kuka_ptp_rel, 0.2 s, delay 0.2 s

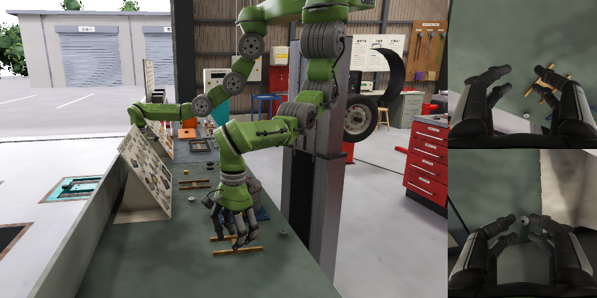R joints 34 26 18 48 147 113 48, 521 -473 54, 3 7 -100, 48 87 7, 20, tips 19 -18 147, 18 18 147, -18 18 147, -18 -18 147. L joints 20 -3 61 38 140 119 -140, 515 354 100, -1 0 -100, 18 -98 0, 37, tips 19 27 146, 18 -26 147, -18 -26 147, -18 27 146. Torso joints 848. Base. Camera 863 918 519, -48 -83 -28, -87 50 -1

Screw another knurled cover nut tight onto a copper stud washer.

R: PTP_REL {A1 -0.05, A2 0.16, A3 -0.09, A4 -0.19, A5 0.04, A6 -0.14, A7 0.11}
R: GRIP(20.3)
L: PTP_REL {A1 -0.02, A2 0.22, A3 -0.17, A4 -0.13, A5 0.03, A6 -0.07, A7 0.05}
L: GRIP(37.5)
